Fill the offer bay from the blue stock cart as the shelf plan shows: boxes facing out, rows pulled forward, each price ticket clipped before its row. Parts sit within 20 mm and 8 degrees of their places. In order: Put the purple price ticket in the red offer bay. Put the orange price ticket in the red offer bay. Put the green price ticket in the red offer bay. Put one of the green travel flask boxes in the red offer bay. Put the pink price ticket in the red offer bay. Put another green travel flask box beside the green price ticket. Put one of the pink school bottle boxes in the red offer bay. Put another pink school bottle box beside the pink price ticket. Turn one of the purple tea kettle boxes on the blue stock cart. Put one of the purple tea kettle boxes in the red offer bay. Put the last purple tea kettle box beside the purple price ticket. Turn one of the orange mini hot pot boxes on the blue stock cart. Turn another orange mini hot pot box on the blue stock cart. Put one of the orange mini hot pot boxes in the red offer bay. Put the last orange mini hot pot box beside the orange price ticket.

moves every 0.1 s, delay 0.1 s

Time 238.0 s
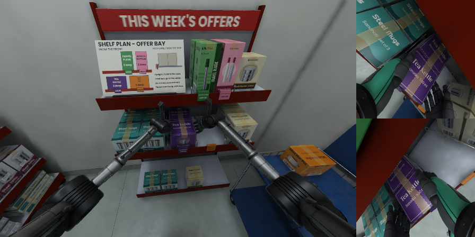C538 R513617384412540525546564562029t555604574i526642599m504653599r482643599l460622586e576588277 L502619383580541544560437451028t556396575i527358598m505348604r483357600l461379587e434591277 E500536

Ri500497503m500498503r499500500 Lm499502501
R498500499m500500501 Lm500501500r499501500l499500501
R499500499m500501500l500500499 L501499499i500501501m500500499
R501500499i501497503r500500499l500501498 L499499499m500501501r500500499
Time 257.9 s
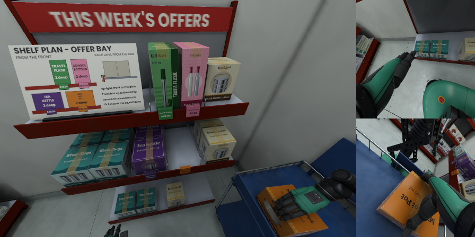C538 R624655286503600501403503476096t516464606i521629609m504625613r487624610l472613596e624567227 L435702266531595496571474435029t556396575i526357597m504347602r482355597l460377585e391587220 E500536

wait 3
Rl500499500
Rl500503497
hold
hold
Rt500502502l499503497
Rl500499500
Rl499502497
hold
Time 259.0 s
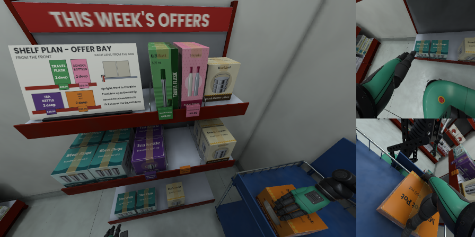C538 R624655286503600501403503476096t516464606i521629609m504625613r487624610l473614595e624567227 L435702266531595496571474435029t556396575i526357597m504347602r482355597l460377585e391587220 E500536

hold
hold
hold
Rl500499500
Rl499503497
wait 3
Rl500499500
Rl499502497
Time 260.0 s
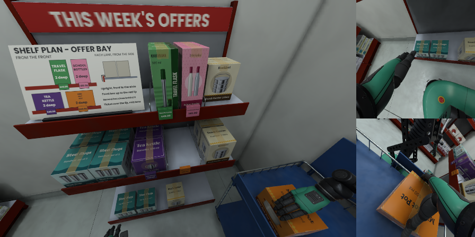C538 R624655286503600501403503476096t516464606i521629609m504625613r487624610l472614595e624567227 L435702266531595496571474435029t556396575i526357597m504347602r482355597l460377585e391587220 E500536

hold
hold
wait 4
R499497498499498502500
R499491496499498503500
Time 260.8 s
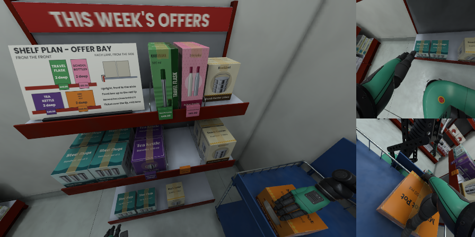C538 R624655286503600501403503476096t516464606i521629609m504625613r487624610l472614595e624567227 L435702266531595496571474435029t556396575i526357597m504347602r482355597l460377585e391587220 E500536

R500480496
R501468498t500501500m500501500
R501465499500504501500t499499499i500502498m500506496r500506495l499506494
R500471499499511501500t499498499r500507494l498510490
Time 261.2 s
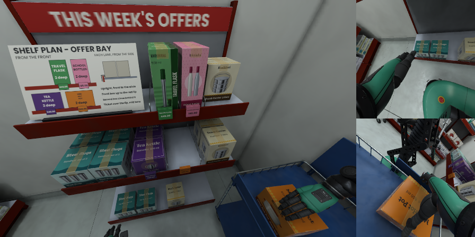C538 R624646285500600501403500474096t516466607i521629609m504625613r487624610l472614595e626561226 L435702266531595496571474435029t556396575i526357597m504347602r482355597l460377585e391587220 E500536

R500481499499517501500m500504496l498509491
R501488500500519500500i500500499
R503493501500520500500t500499499l499503496
R503496502500520500500e496506483
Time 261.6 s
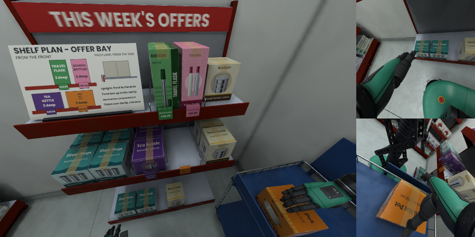C538 R624639285500600501400500497096t515464607i521630607m504630608r487631604l470623585e626557219 L435702266531595496571474435029t556396575i526357597m504347602r482355597l460377585e391587220 E500536

R502498502500520500500
R502499502500520500500
R503499503500520501500
R503500504500520501500
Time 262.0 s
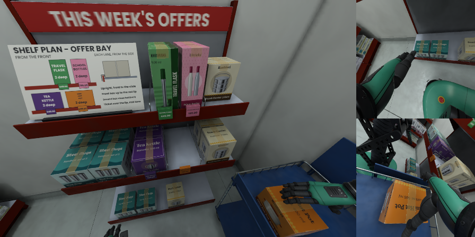C538 R625638286500600500403500525096t515464606i521630606m504630608r487631604l469625583e624560212 L435702266531595496571474435029t556396575i526357597m504347602r482355597l460377585e391587220 E500536

R503500504500519500500
R503501503500519500500e491512485
R503501503500520500500
R503502504500520500500
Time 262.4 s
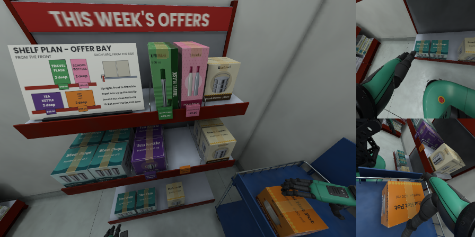C538 R626638288499600500413499550096t515464606i521630606m504630608r487631604l469625583e622563206 L435702266531595496571474435029t556396575i526357597m504347602r482355597l460377585e391587220 E500536

R503502504500519500500
R503503504500519500500e490510487
R504503504501520500500e487515487
R504503504501520500500e487514488
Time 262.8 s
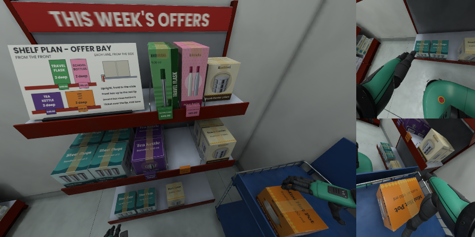C538 R627639289499600500430499571096t515464606i521630606m504630608r487631604l469625583e618567201 L435702266531595496571474435029t556396575i526357597m504347602r482355597l460377585e391587220 E500536

R504503503500519500500
R504503504500519500500
R505503504500519500500
R505503504500520500500
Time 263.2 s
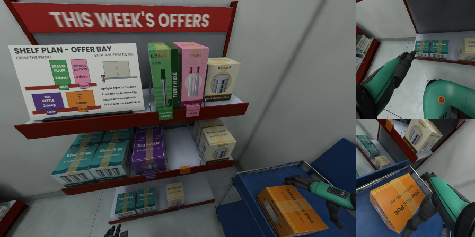C538 R629641291499600501452499588096t515464606i521630606m504630608r487631604l469625583e614571197 L435702266531595496571474435029t556396575i526357597m504347602r482355597l460377585e391587220 E500536

R506503503500520499500e489511492
R506503503501519499500e487514492
R507503503501519500500
R508503503500519500500
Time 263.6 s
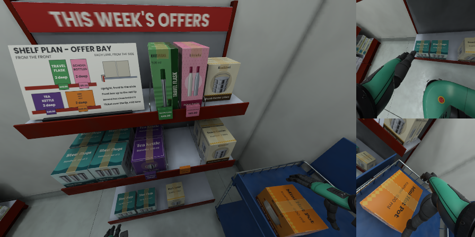C538 R632642292500600501477499597096t515464606i521630606m504630608r487631604l469625583e611574194 L435702266531595496571474435029t556396575i526357597m504347602r482355597l460377585e391587220 E500536

R507502502500516500500
R505502501500512500500
R503501500500507500500
hold
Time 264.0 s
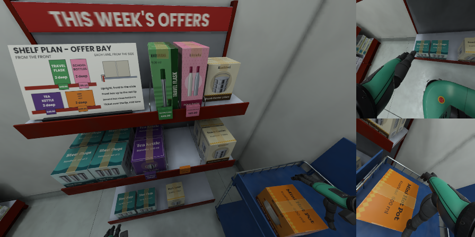C538 R634643293499600501498499600096t515464606i521630606m504630608r487631604l469625583e609575192 L435702266531595496571474435029t556396575i526357597m504347602r482355597l460377585e391587220 E500536

hold
hold
B497499499
B488497496
B475493492
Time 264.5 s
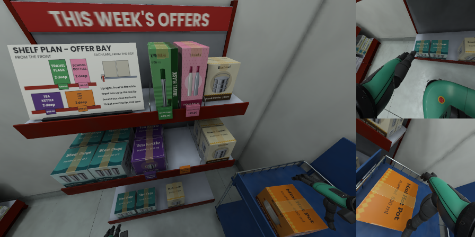C538 R635643293500600501499499600096t515464606i521630606m504630608r487631604l469625583e609575192 L435702265531595496571474435029t556396575i526357597m504347602r482355597l460377585e391587219 E500536

R501499497 B463490487
B453487484
B445486481
B440484480
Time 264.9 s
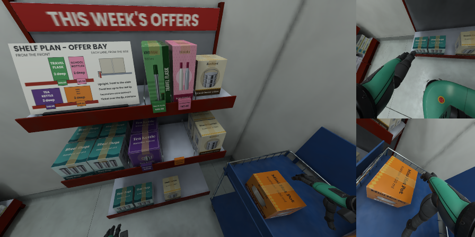C538 R634643293500600501499499600096t515464606i521630606m504630608r487631604l469625583e608575195 L435702265531595496571474435029t556396575i526357597m504347602r482355597l460377585e390587222 E500536

B439484479
B440484480
B444486481
B451487483
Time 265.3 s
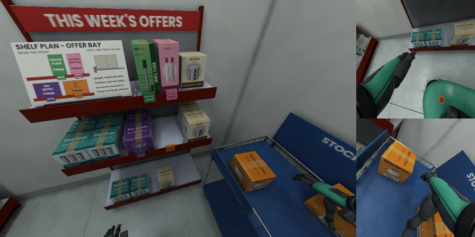C538 R634643293499600501499499600096t515464606i521630606m504630608r487631604l469625583e608575196 L434702266531595496571474435029t556396575i526357597m504347602r482355597l460377585e390587222 E500536

B461490486
B473492491
B486496495
hold
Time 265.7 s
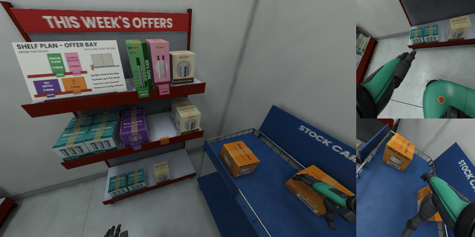C538 R634643294499600502499498600096t515464606i521630606m504630608r487631604l469625583e608576195 L434702267531595497571475435029t556396575i526357597m504347602r482355597l460377585e391587222 E500536

hold
hold
hold
hold
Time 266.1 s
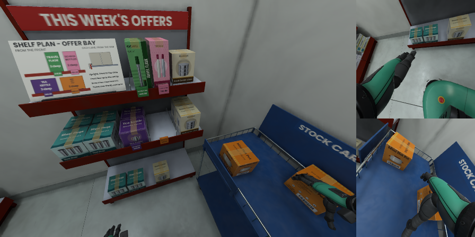C538 R635643293500600501499499600096t515464606i521630606m504630608r487631604l469625583e609575192 L435702265531595496571474435029t556396575i526357597m504347602r482355597l460377585e392587219 E500536

R506497502500505500500
R511494506500510500500
R517490510500515500500
R521488512500517500500
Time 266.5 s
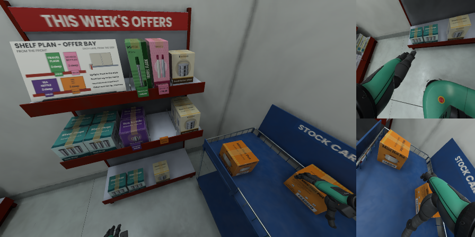C538 R637641295499600501508499600096t515464606i521630606m504630608r487631604l469625583e609576193 L435702266531595496571474435029t556396575i526357597m504347602r482355597l460377585e391587220 E500536

R524488514500519500500
R525488516500520500500
R525489517500520500500
R525489519500520499500
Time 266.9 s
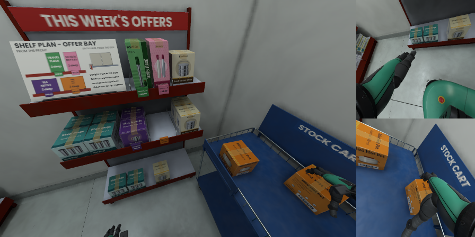C538 R647637301499600501534499594096t515464606i521630606m504630608r487631604l469625583e610578198 L435702266531595496571474435029t556396575i526357597m504347602r482355597l460377585e391587220 E500536

R523492519499520499500
R523494519499520500500
R522497519500520500500
R521499518500520500500
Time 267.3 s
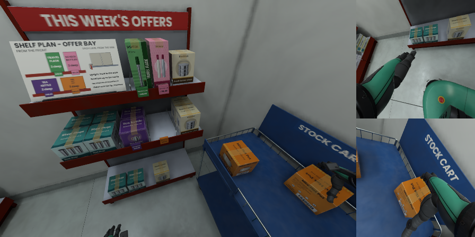C538 R657634308499600500558500581096t515464606i521630606m504630608r487631604l469625583e613580207 L435702266531595496571474435029t556396575i526357597m504347602r482355597l460377585e391587220 E500536

R519503516500520499500
R517505513500520499500e504502525
R514508511500519499500e501503523
R513510509500519500500
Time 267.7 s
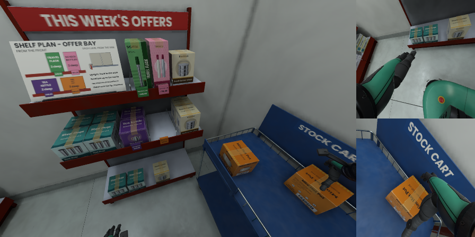C538 R664635314500600501579500562096t515464606i521630606m504630608r487631604l469625583e614582217 L435702266531595496571474435029t556396575i526357597m504347602r482355597l460377585e391587220 E500536

R511514506500519500500
R509515504499518500500
R506512503499514499500
R504507502500509499500
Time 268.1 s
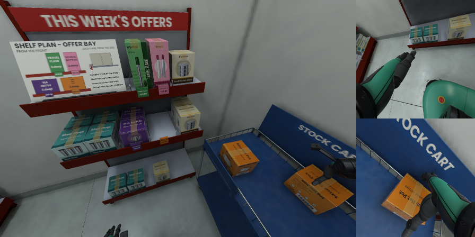C538 R669640316499600500592500540096t515464606i521630606m504630608r487631604l469625583e613584227 L435702266531595496571474435029t556396575i526357597m504347602r482355597l460377585e391587220 E500536

R502504500500505500500
R501501500500502500500
hold
hold
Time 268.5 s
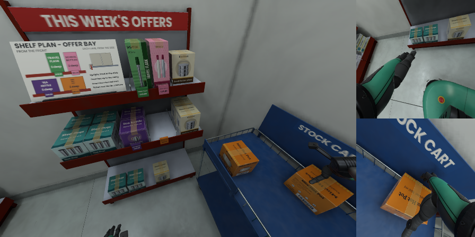C538 R670642317500600500594500534096t515464606i521630606m504630608r487631604l469625583e612586230 L435702266531595496571474435029t556396575i526357597m504347602r482355597l460377585e391587220 E500536

R505507500
R510514500500499500500
R513519501
R514519502500499500500
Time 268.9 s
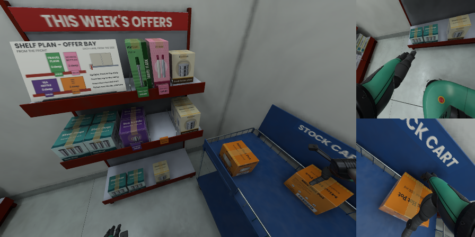C538 R672645317500600500594500534096t515464606i521630606m504630608r487631604l469625583e612586231 L435702266531595496571474435029t556396575i526357597m504347602r482355597l460377585e391587220 E500536

R512519501
R508517500
R505514500500499499500
R504513500m499505497
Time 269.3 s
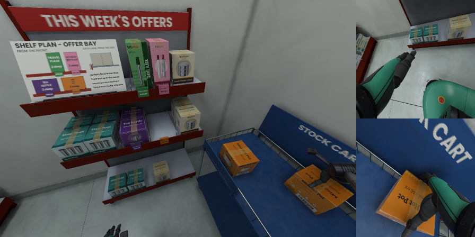C538 R677652317500600500594500535096t515464606i521630606m505626610r487631604l469625583e611586236 L435702266531595496571474435029t556396575i526357597m504347602r482355597l460377585e392587220 E500536

R504511500
Rm500506497
Rm499506497
R503502500500500502500m500508496
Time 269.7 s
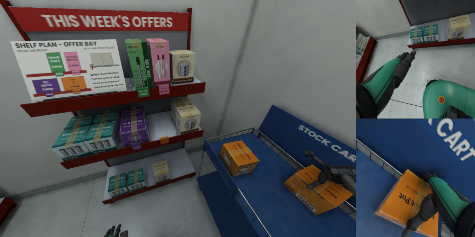C538 R677655317502600500593498536096t515463606i521630606m504626610r487630605l469625583e610587237 L435702266531595496571474435029t556396575i526357597m504347602r482355597l460377585e392587220 E500536

Rm500509496
R504502500
R503502499i500495505m500504498r500495504l501497504
R500502498m500502499
R498501498r500496504l501497504
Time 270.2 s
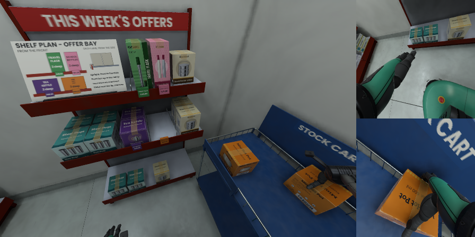C538 R677655317502600501593498536096t515463606i521629607m504628610r487630605l470624584e611587237 L435703266531595496571474435029t556396575i526357597m504347602r482355597l460377585e392587220 E500536

Rt500504504i500498501m499500501r500498502l501496504
Rt500505504m499499501r501500500
R499501499t500506504i500497501m500498501r500499500
R494501498i500496502m500498501l500499501
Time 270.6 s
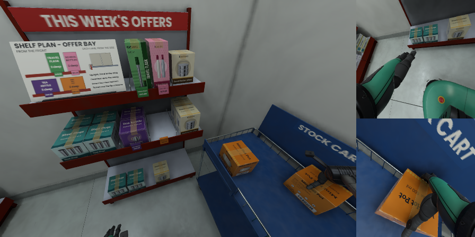C538 R676655317501600501593499536096t515464607i521628609m504628610r488627608l471619590e610588235 L435702266531595496571474435029t556396575i526357597m504347602r482355597l460377585e391587220 E500536

R485501496500498501500
R478501494500493500500t499503502m500498501
R476501493500488500500
R479501493500484500500i500496503e505495474
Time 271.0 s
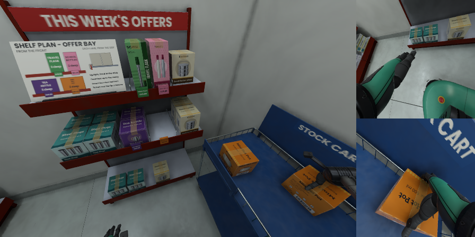C538 R671655316500600501592500539096t515466608i521628608m504627611r488627607l471618591e610588231 L435702266531595496571474435029t556396575i526357597m504347602r482355597l460377585e391587220 E500536

R481501493500482500500
R483501493500481500500
R484501494500481500500
R485501494500481500500t499502502
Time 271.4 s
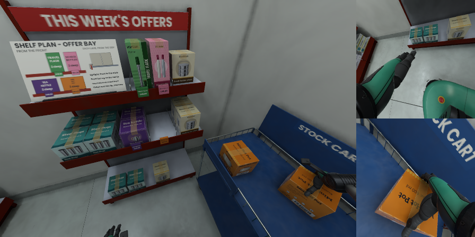C538 R663655313500600500581500559096t515466608i521628609m504627611r487627607l471618591e612586222 L435702266531595496571474435029t556396575i526357597m504347602r482355597l460377585e391587220 E500536

R484501493500481500500
R483501493500481500500
R482501493500481500500i500495503m500498501r500501500l501500501
R483500494501481500500
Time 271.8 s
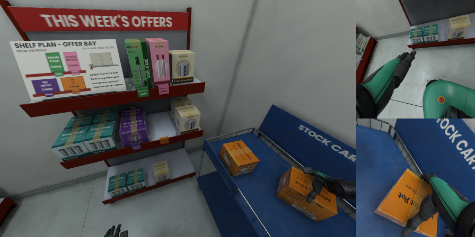C538 R657655311500600500563500578096t515466609i521627609m504627611r487627608l471618591e614581215 L435702266531595496571474435029t556396575i526357597m504347602r482355597l460377585e391587220 E500536

R483500494501480500500
R483500494500481500500m501498502r500499501
R484500494500481500500
R485500495501481500500
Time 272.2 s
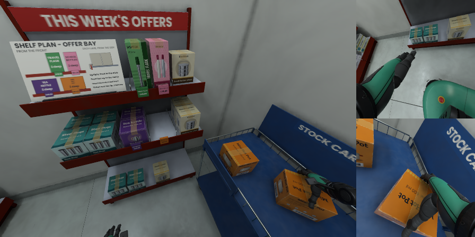C538 R650655309500600500541500591096t515466608i521626610m504626612r487627608l472617593e617575211 L435702266531595496571474435029t556396575i526357597m504347602r482355597l460377585e391587220 E500536

R485500495501481500500t500503502m500498500r500499501l500501500
R484500495500481500500
R484501495500481500500e507486501
R484501495500481500500i501496503m499499501r500498501
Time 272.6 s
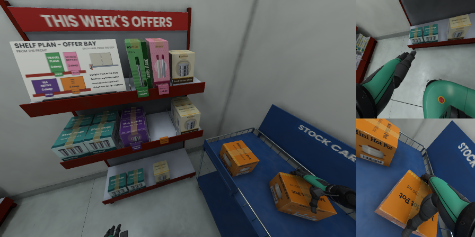C538 R644655307500600500516500599096t515466608i520626610m504625613r487626609l472617593e621568211 L435702266531595496571474435029t556396575i526357597m504347602r482355597l460377585e391587220 E500536

R485501494500481500500
R485501494500481501500
R486501494500481501500
R486501495500480501500
